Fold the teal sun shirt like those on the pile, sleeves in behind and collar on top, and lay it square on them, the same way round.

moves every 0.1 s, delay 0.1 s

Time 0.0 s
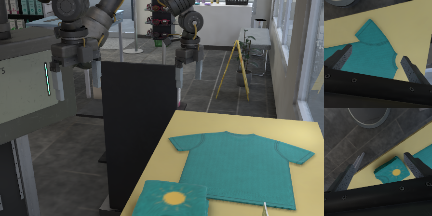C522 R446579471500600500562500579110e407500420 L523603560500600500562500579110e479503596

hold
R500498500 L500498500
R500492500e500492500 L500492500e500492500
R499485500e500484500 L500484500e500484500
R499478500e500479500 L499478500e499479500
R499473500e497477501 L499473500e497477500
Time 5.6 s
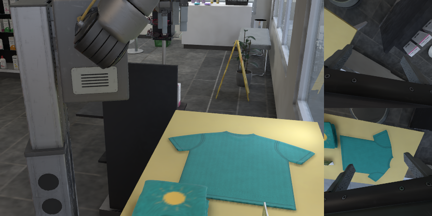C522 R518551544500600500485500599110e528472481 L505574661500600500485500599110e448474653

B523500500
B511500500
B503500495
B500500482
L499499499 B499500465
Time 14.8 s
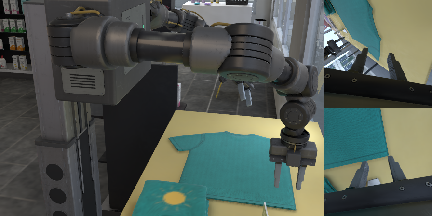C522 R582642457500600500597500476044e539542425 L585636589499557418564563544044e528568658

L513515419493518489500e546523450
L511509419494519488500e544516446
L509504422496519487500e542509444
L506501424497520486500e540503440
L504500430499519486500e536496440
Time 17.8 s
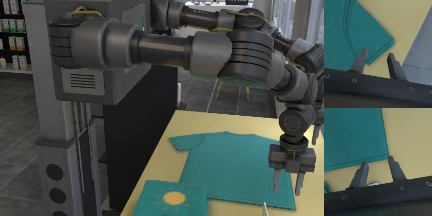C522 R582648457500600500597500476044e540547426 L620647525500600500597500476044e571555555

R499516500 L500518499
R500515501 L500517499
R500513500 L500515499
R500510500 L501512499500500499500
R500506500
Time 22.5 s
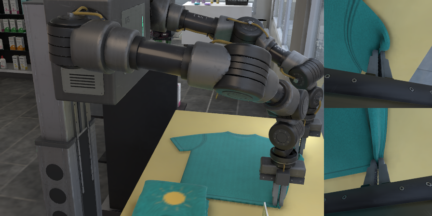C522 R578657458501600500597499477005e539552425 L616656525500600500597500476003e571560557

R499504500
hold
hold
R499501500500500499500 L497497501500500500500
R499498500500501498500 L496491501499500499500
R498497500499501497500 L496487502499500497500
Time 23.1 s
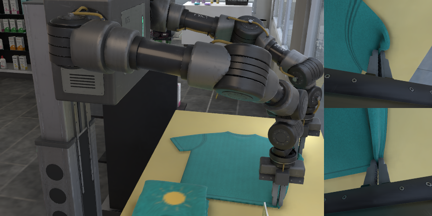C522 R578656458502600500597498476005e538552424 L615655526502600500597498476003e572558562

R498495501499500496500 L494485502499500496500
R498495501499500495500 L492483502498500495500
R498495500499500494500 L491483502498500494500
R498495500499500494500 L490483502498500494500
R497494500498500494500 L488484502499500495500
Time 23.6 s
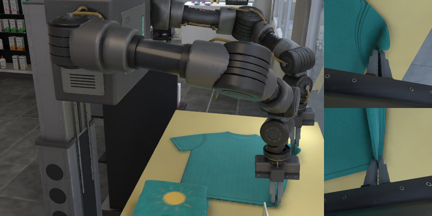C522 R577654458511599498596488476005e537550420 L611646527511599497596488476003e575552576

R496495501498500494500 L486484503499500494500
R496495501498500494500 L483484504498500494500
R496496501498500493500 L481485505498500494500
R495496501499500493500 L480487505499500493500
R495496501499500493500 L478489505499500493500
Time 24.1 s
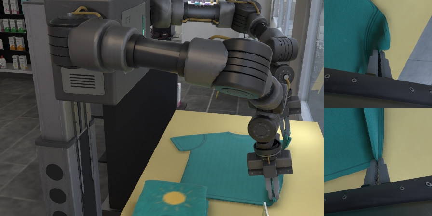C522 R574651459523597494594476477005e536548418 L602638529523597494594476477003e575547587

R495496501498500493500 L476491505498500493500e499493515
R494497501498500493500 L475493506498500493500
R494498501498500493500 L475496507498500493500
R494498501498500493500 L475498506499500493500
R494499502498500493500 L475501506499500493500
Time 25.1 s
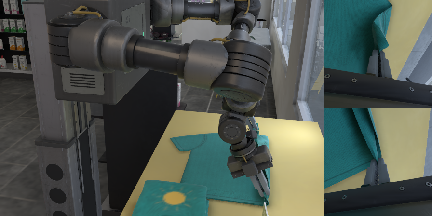C522 R569650460548587488585451479005e537551419 L577638535548587488585451479003e575546586

R497502500498500493500 L482512504499500493500e501507466
R496503501498500494500 L484514503499500494500e498509461
R497502501498500494500 L486514503499500494500e498508454
R497503500498500494500 L488514503499500494500e494508447
R498502500499500494500e499512502 L491512502499500494500e490509443
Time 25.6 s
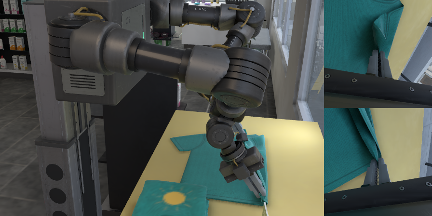C522 R567651461558581486578441481005e538555422 L569645537557581485578441481003e574550565

R498503501499500495500e497516499 L493513502500500495500e487512444
R498503501499500496500 L495513501500500496500
R499502500499500496500 L499507500
R499502501499500496500 L500503501
R500501501499500497500
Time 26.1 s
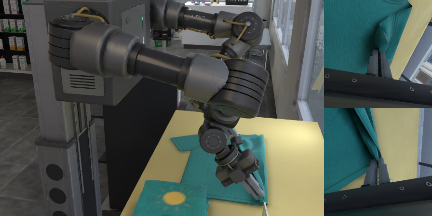C522 R566652461563576485574435482005e537560423 L566650537561577485575437481003e569555549

hold
hold
hold
L500500500499500499500
hold
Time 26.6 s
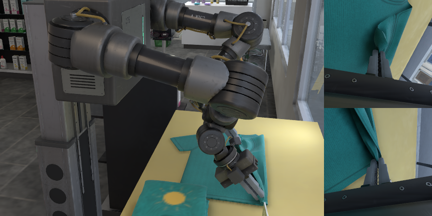C522 R566652461565575484572433482005e537561424 L566650538562577484575436481003e569555549

hold
hold
hold
R500499500500500501507 L500500500501500501510
R500497500500500502515 L500499500501500503515
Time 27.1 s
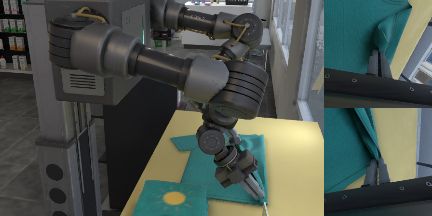C522 R566652461564575484573434482010e537561424 L566650538561577485575437481006e569555549

R500497500501500502500 L501498500500499503500
R501497500501500502507 L500498500500500503508
R501497500500500502500 L499499500501500503500
R500496500500500502507 L500498500501500503508
R500497500501500502500 L500498500501500503500
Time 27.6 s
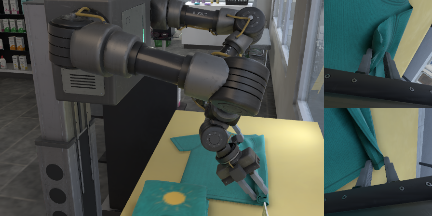C522 R567651461561578485575437482034e537558423 L567649537557581486578441481034e572551558

R499497500501500502503 L498498500500500504500
R494498501501500504500 L494499501500500505500
R489498503501500505503 L490498502501500505505
R487497503501500506500 L488498503501500506500
R486497503501500506500 L487498503501500506503
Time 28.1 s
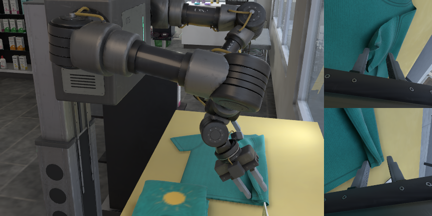C522 R563649462555582487580443480040e537556422 L563648538550586487583448480039e574549564

R486497503501501506500 L487498503501500506500
R486498504501500506505 L487498503502500506500
R487498503501500506500 L488498503502500506500
R486497503502500506500 L487498503501500506500
R486494504502500507500e501488501 L486496503501500506500
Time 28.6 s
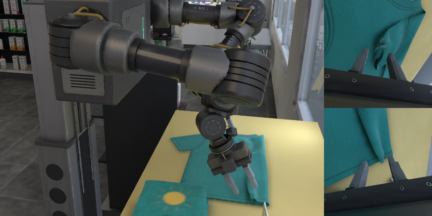C522 R556648463546588489585452479045e537554421 L556647540541591490588458479042e574546567

R485490506502500508500e504479504 L485493503502500507503
R485488506502500509500e503478502 L484492504502500508500
R484488505502500510500 L484492504502500509500
R484489506502500510500 L484492504502500509500
R485489506502500509500 L484492503502500508500
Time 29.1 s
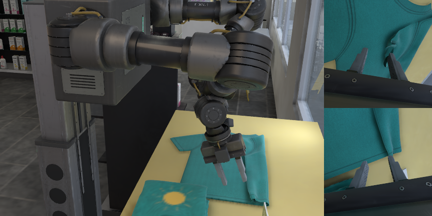C522 R548643466533594492591466478045e538546422 L549644542529596493593470478045e574542569

R485489505502500509500 L484492503502501508500
R486489505502500509500 L486492504502501508500
R491493503502500506500 L491495503501500505500
hold
hold
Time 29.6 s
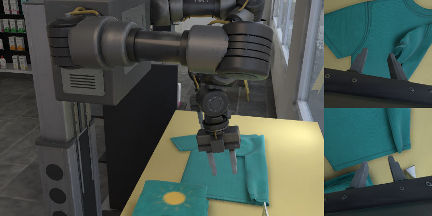C522 R542638468520598495595479477045e538541420 L543640544517598495596482477045e575538573

L500500499
R499500500 L501500500500500500493e500497498
R497500501 L508500499500500501500e500495512
R495500501500500501500 L517500497501500503485e501500526
R494500502500500502500 L521501497501500504500
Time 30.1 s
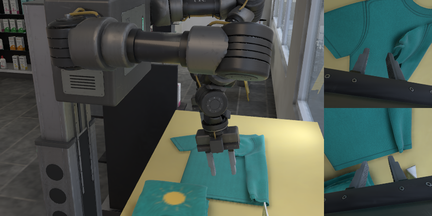C522 R541638468520598495595480476045e537541420 L546640543515599496596484477030e575537577

R494501502500500502500 L521501498501500503493
R492502502500500502500 L520502497501500503500
R491500501501500502500 L521500496501500503492
R490500502501500502500 L521500496501500503500
R489501502500500502497 L521501497501500503494
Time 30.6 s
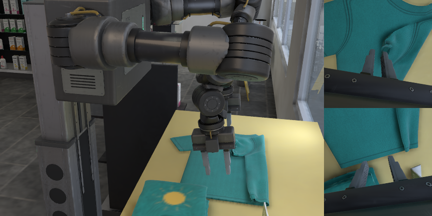C522 R537639469516599496596483476045e538541421 L557641541509600498597491476015e575537586

R489501503500500502500 L521501497501500503500
R489501503500500503500 L521502497500500503500
R488501502501500503500 L517504497500500503500
R488501502501500503500 L512507498501500503500
R488501502501500503500 L510508498501500502500
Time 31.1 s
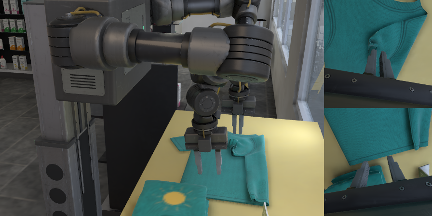C522 R531639471512599497596488476042e538542422 L566643540504600499597496476009e575537589

R487501502500500503500 L509509498500500502503
R487500503500500503500 L509509499500500502503
R488500503501500503497 L510508499501500502503
R488501503 L506509499501500501496
R488501502501500502500 L502510499e501504496
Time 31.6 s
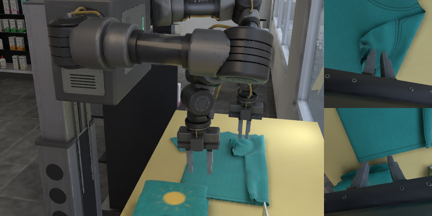C522 R525639472507600498597493476040e538543423 L571647539500600500597500476012e575541587

R489501502500500503500 L500511499
R490500502500500503500 L500510500
R490501502 L499511501
R491501502501500502500e501499503 L500510500e499512502
R491501502e502499502 L500508499e499515506
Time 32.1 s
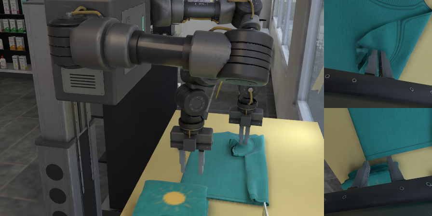C522 R519640473503600499597497476039e539545424 L571653539500600501597500476006e575544586

R492500502500500502500 L500505500e499512506
R493500502500500502500 L499504501
R494500501 L500504500
hold
hold
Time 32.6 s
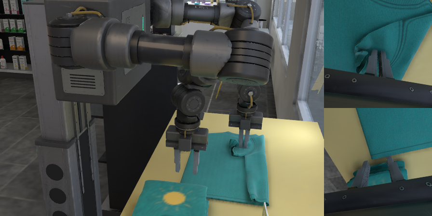C522 R516640474500600499597499476039e539545426 L571656539500600501597500476006e575550587

hold
R500500501
L499500500500500500509
L498500500
L496500501500500500517
L495500502
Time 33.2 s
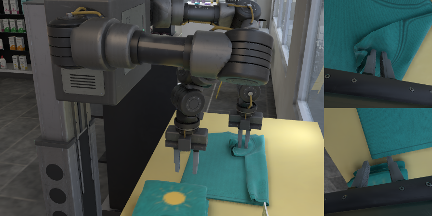C522 R516640474500600499597500476039e539545426 L571656539500600501597500476021e575550587

L495501502499500500509
L495501501
L495500501500500500509
L494500501
L494500501500500500509
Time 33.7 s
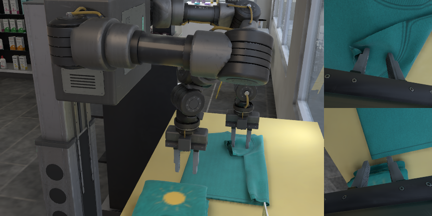C522 R516640474500600499597500476039e539545426 L568656539500600500597500476041e574550588

L495501502
L495501502500500500509
L495500502
L495500501500500500508
L495500501
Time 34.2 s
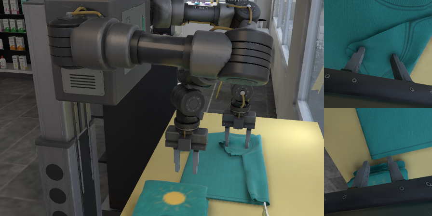C522 R516640474500600499597500476039e539545426 L566656540500600500597500476058e574550589

L494501501500500500509
L495501502
L495500502500500500509
L495500501
L495500501
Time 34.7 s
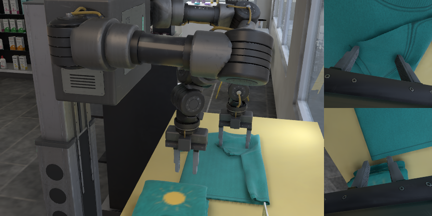C522 R516640474500600499597500476039e539545426 L563656541500600500597500476084e574551590

hold
L498499500
L499493500
L499487500
L499483500
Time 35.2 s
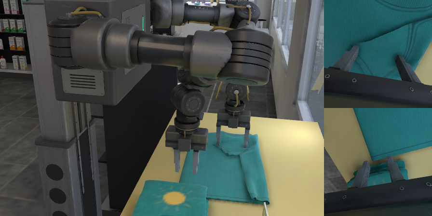C522 R516640474500600499597500476039e539545426 L562655541500600500597500476084e574550590

L497483501500500500492e501484502
L489486502500501500500
L480490503500502500483
L476493505500503500500
L476493505500503500492
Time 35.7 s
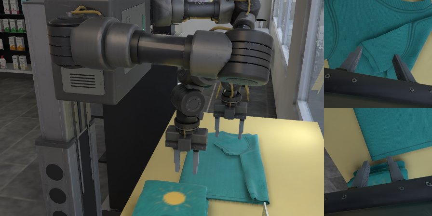C522 R516640474500600499597500476039e539545426 L557647542500600500597499475067e575545590

L476494505500503500500
L475494504500503501491
L475493504500503501500
L475493504501503500500
L476497505501503500500e502500485
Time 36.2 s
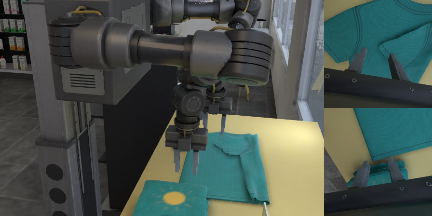C522 R516640474500600499597500476039e539545426 L544644545500600499595500469050e575544588

L477501504500503500495e501502484
L478503504500502500500e501507485
L478503504500502500500e501511485
L478504505500502501500e499510484
L477504504500503501496e499504476
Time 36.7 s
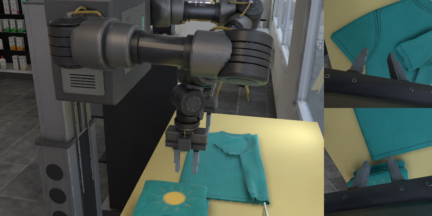C522 R516640474500600499597500476039e539545426 L532644547501600500594499465045e575547580

L477503502500503501500e497475448
L481503502e489454425
L491501502501501499500e488462444
Le494486479
hold
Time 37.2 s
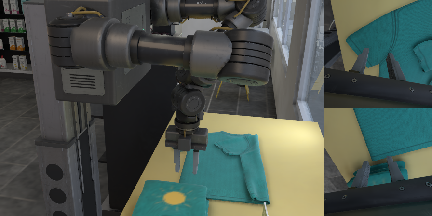C522 R515640474500600500597500476039e539545426 L522645548501600500592500461041e571535554

hold
hold
L500500499
L500500498
L500500499
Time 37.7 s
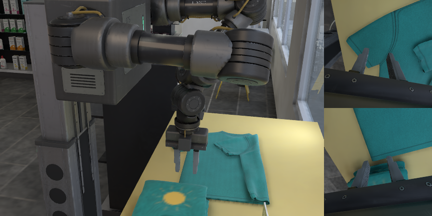C522 R516640474500600499597500476039e539545426 L522645549500600500592500461041e571535554

hold
L500500500
hold
hold
hold
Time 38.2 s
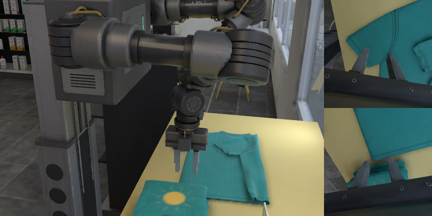C522 R516640474500600499597500476039e539545426 L522645549500600500592500461041e571535554

R500501500 L500501500
hold
Le503503506
Re499500498 Le502502505
Re497499498 Le503503507
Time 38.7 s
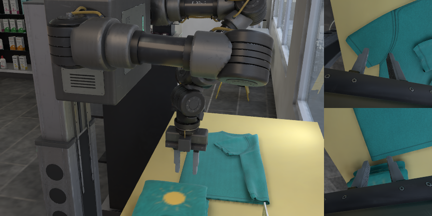C522 R516641474500600499597500476039e539545426 L522646548500600500592500461041e571536555

Re497500497 Le503504509
hold
Re497500498 L500500500e501502507
R500499500e497497498 L500499500e501501508
Re498496499 Le501500507
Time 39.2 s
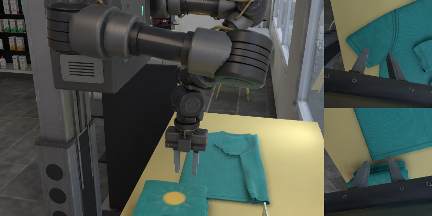C522 R515641474500600499597500476039e538546425 L522646549500600500592500461041e572537557

R499500500
hold
hold
hold
hold
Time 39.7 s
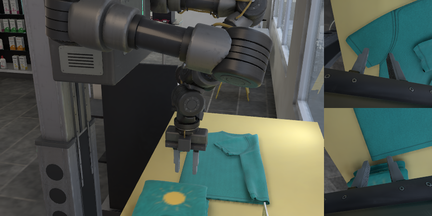C522 R516640474500600499597500476039e538545425 L523646548500600500592500461041e572538559

R499504500 L495502503500497500500
R499509499 L490504505500495500500
R499512498501500501500 L488506506500494500500e499517501
R500511498501500500497 L488506505500494500497e499519504
R499511498500499500500 L488506505500494500500
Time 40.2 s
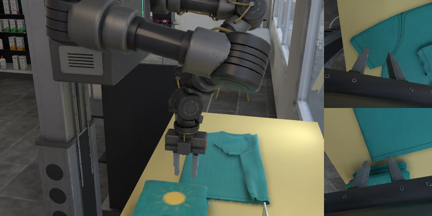C522 R515644474500600500597500476039e536549423 L519647551500600500595500468041e572544559

R499511499500499500500 L488506506500494500500
R498511499 L488506507500494500500e497518501
R499511499 L488506506500495500500e498519503
R500510499500499500500 L491507504500496500500e498517504
R500509499 L494507502e497516506
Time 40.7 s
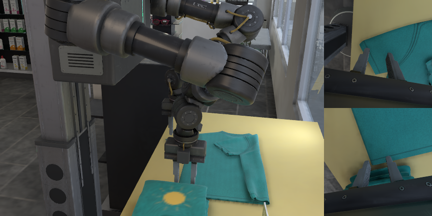C522 R515650473500600500597500477036e535554422 L512651554500600500597500478038e570553560

R499509499500499500500 L495507502500499500500e497515509
R500509500500499500500 L496507502500499500500e497514509
R500508500 L497507501e498513510
R500506500 L499506500e498510510
R500504500 L500505500e499508511
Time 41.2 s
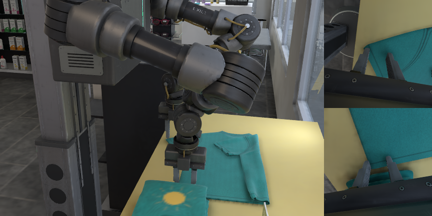C522 R515654473499600500598501479036e534557422 L510654554500600500598500480038e569559564

R500504500 L500504500e499508511
Le499506507
hold
L500500500
hold
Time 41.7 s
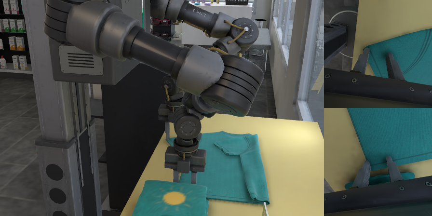C522 R515656473499600500598501479036e533558421 L511656554500600500598500480038e568562568

hold
hold
L500500501
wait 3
R499501500
R499502500 L500501500
R500502500 L500502500
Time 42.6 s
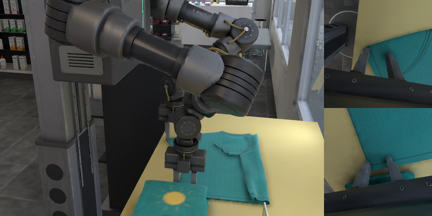C522 R515656473499600500598501479036e533558421 L511656555500600500598500480038e568562568

R500502500 L500502500
R500503500 L500502500
L500502501
R500502500 L500502501
hold
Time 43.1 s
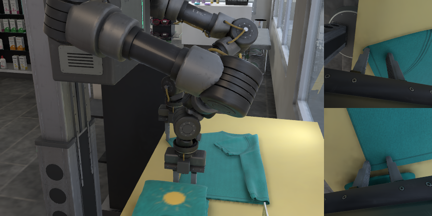C522 R515657473500600500598500479036e533558421 L511657555500600500598500479038e568563569

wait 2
R500502500500500500496 L500502500500500500496
R501502500 L501502500
R502502500500500500492 L503502500500500500490
R503502499 L504502500
R503502499501500501497 L504502500500500500497
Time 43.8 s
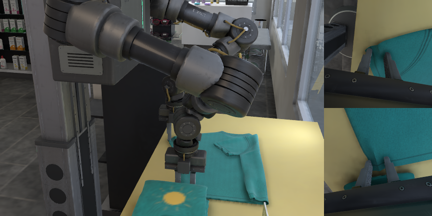C522 R515657473500600500598500479027e533558421 L511657554500600499598500479028e568562571

R504503499 L503502499
R503502499500500500496 L503502499501499500496
R503502499 L504502499
R503503499500500500496 L504502499500500500496
R504502499 L504502500
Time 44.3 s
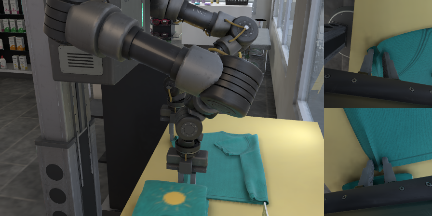C522 R516657473500600500598500479017e533558421 L512657554500600500598501480017e569562571

R503502499500500501496 L504502500500500500496
R504502499 L505502499
R504502499500500500497 L505502499500500499496
hold
R503502499500500500495 L504502500500500500495
